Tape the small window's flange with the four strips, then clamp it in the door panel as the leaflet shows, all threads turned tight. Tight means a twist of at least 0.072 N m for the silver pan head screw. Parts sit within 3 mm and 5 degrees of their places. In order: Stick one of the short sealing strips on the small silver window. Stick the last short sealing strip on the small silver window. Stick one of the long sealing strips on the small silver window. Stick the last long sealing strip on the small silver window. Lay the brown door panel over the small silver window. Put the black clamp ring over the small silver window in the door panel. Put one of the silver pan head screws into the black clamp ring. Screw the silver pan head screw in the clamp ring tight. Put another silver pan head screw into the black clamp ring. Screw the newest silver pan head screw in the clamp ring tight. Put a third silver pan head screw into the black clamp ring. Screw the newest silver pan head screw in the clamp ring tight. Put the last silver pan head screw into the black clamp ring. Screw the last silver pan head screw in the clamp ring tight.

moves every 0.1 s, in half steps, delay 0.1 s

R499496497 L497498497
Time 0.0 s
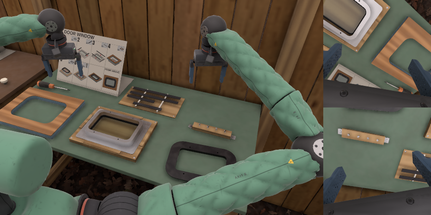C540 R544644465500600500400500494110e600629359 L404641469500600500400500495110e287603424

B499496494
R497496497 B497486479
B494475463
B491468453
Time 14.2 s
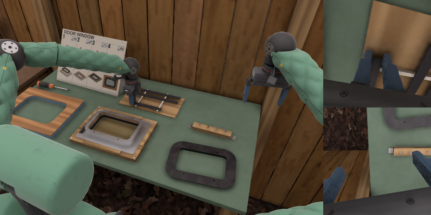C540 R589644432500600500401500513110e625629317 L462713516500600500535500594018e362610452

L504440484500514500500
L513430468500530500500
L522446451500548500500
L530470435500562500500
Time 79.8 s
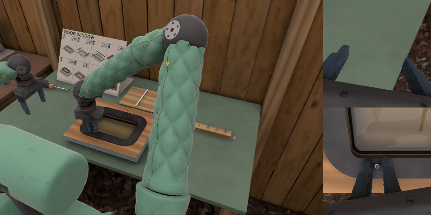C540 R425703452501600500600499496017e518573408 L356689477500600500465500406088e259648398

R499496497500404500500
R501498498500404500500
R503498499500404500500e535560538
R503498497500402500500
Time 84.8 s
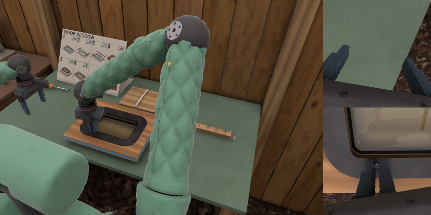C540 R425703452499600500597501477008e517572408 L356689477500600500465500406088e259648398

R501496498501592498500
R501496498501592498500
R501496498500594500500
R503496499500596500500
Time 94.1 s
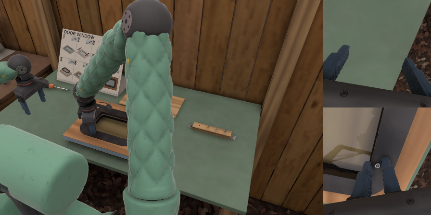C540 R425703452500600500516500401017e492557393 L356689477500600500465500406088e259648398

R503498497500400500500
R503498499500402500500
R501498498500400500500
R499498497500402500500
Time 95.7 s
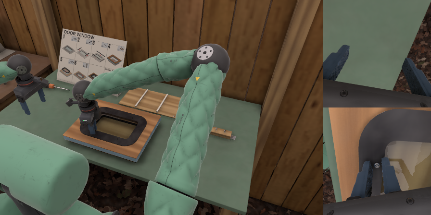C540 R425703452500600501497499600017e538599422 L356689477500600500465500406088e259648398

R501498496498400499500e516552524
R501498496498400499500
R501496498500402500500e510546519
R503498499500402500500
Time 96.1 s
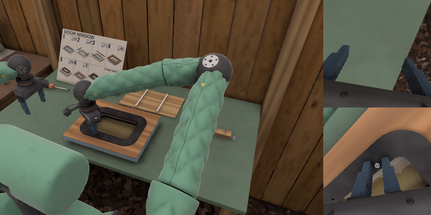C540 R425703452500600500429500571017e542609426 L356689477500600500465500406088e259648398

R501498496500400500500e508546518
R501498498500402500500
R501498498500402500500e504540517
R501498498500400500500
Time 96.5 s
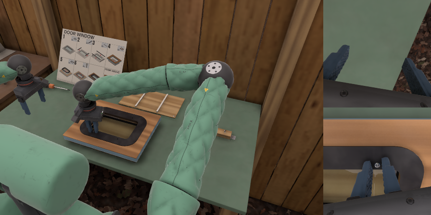C540 R425703452500600500400500502017e545617428 L356689477500600500465500406088e259648398

R501496496500402500500e503540514
R501500496500408500500
R501498498500442500500
R503498499500482500500
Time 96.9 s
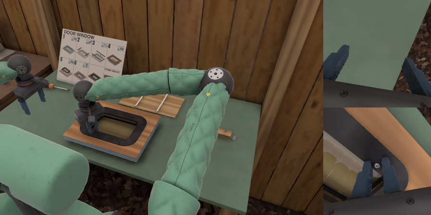C540 R425703452500600500422500438017e547624430 L356689477500600500465500406088e259648398

hold
R501496496500500500483
hold
hold
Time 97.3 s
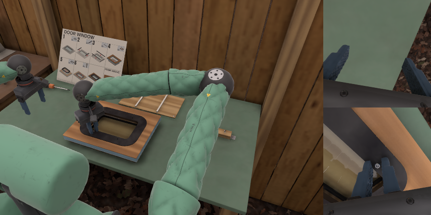C540 R425703452500600500424500435009e547625431 L356689477500600500465500406088e259648398

hold
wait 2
R501498498500542500500e489488500
R501498498500584500500
R501498498502600501500e486474497
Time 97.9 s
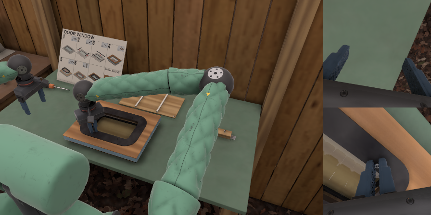C540 R425703452500600500412500453008e547623430 L356689477500600500465500406088e259648398

R503498499502600501500
R503498499500600500500e484474496
R503498499500600500500
R503498499500600500500e481468493
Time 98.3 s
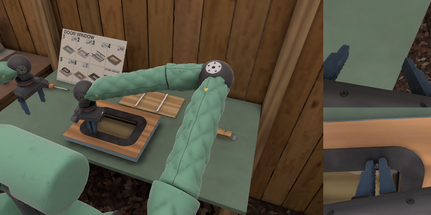C540 R425703452500600500404500527008e545616428 L356689477500600500465500406088e259648398

R503498499500600500500
R503498499503598499500
R503498499503600499500e475464492
R503498499500598500500
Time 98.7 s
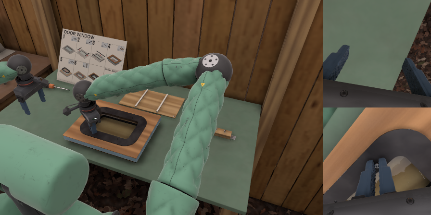C540 R425703452500600500449500586008e542608426 L356689477500600500465500406088e259648398

R503496499500598500500e474464490
R503496499501600498500
R503496499501600498500e467458487
R503496499503598499500
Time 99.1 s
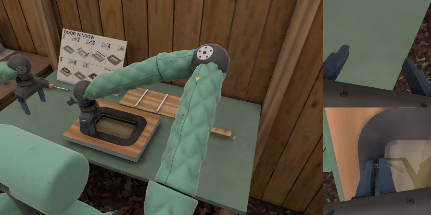C540 R425703452500600499521501598008e537599422 L356689477500600500465500406088e259648398

R503496499503600499500
R503496499502598501500e459456484
R503496499500598500500
R503496497501600498500
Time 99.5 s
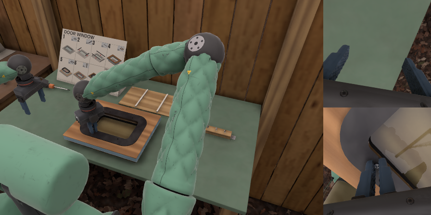C540 R425703452499600500582501557008e531588417 L356689477500600500465500406088e259648398

R503496497501600498500e445454476
R503496499500598500500
R503496499500600500500
R503496499501598498500
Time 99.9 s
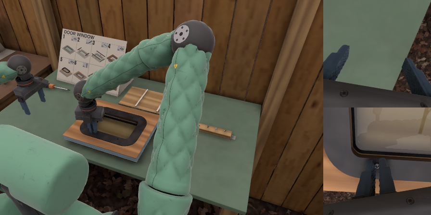C540 R425703452499600499599500485008e522577410 L356689477500600500465500406088e259648398

R503496499501600498500e424452470
R501496498501598498500
R501496498503598499500
R501496498502598501500
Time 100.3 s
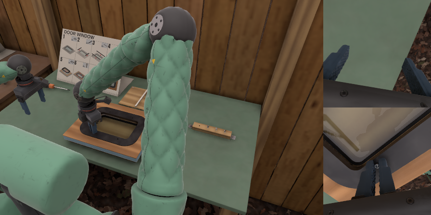C540 R425703452500600500561500421008e507565402 L356689477500600500465500406088e259648398

R503496499500590500510
R503496499500556500509
hold
R503496499501502498500
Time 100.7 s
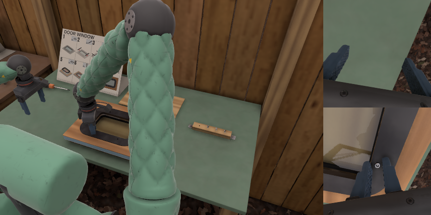C540 R425703452500600500512500401018e494558394 L356689477500600500465500406088e259648398

hold
hold
hold
hold
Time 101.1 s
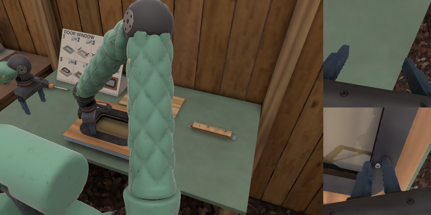C540 R425703452501600500512500401017e493558394 L356689477500600500465500406088e259647398

hold
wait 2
R501496496499454502500
R501496496499410502500
R505498498500392500500
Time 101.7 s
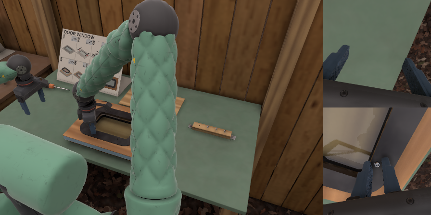C540 R424703452500600500535500406017e497559395 L356689476500600500465500406088e259647398

R503496499500392500500
R499494497500394500500
R500494496502394501500
R500496496502394501500
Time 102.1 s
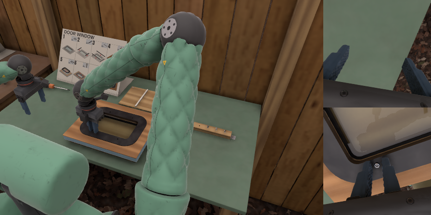C540 R425702452500600500592500461017e514569406 L356689477500600500465500406088e259648398

R501496496500392500500
R503496499500394500500e547568545
R503496499500392500500
R501498498500392500500
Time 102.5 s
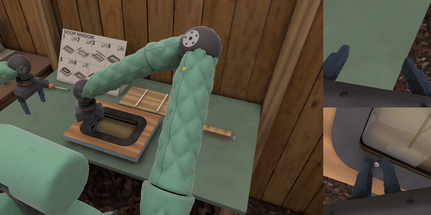C540 R425702452500600500591500541017e527582414 L356689477500600500465500406088e259648398

R501498496500392500500e531566536
R501498496500392500500
R500498496500396500500e522560532
R501498498500394500500
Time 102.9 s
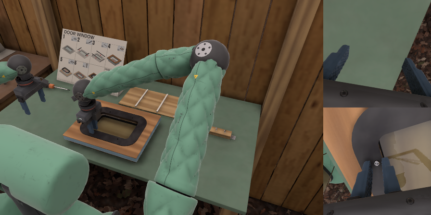C540 R425702452500600500532500595017e536595420 L356689477500600500465500406088e259648398

R501498498500392500500e517558528
R501498498500394500500
R501498498500392500483e512554524
R503498497500394500500
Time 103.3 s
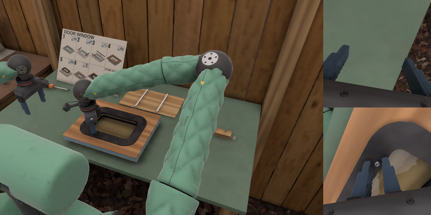C540 R425702452500600500453500588017e541605425 L356689477500600500465500406088e259648398

R501498496500392500500e509550521
R501498496500394500500
R501498498500392500500e505548519
R501498498500392500500
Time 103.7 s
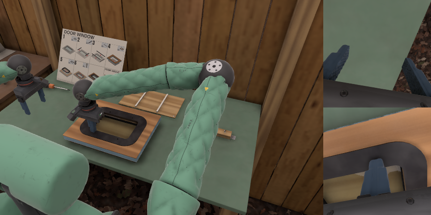C540 R425702452500600500404500527000e545615428 L356689477500600500465500406088e259648398

R501498498500392500500e502544516
R503498499500392500500
R501496496501402498500e501538513
R501498496500440500500
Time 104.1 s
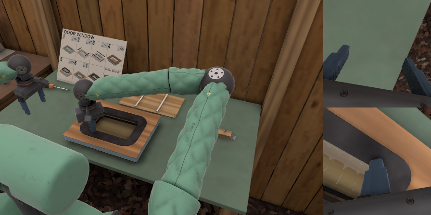C540 R425702452500600500415500448000e547623430 L356689477500600500465500406088e259648398

R501498498500478500500
hold
hold
R501504496
R501508496500508500500
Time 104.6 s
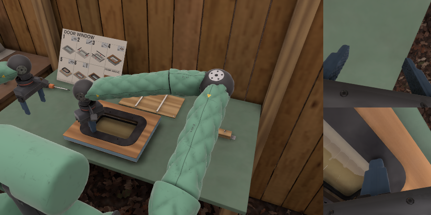C540 R425702452500600500426500433000e548626431 L356689477500600500465500406088e259648398

R501510496500542500500e490498504
R501512496500580500500e487486501
R501514496500598500500e485484500
R501516496500602500500e485486500
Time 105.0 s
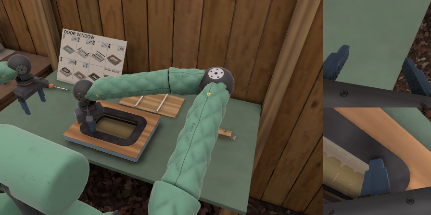C540 R425702452500600501409500459000e547623430 L356689476500600500465500406088e259648398

R501518498500600500500e485484500
R501520498497604501500e485484500
R503522499499602502500e483484500
R503522499500600500500e483484500
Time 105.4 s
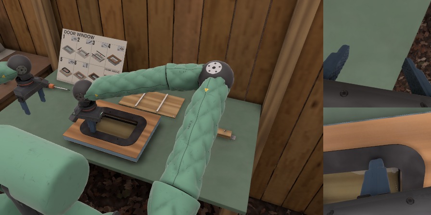C540 R425702452500600500406500534000e545616428 L356689476500600500465500406088e259648398

R503524499500600500500e481482499
R503526499500602500500e477480499
R503528499500602500500e477480499
R503528497500602500500e475478499
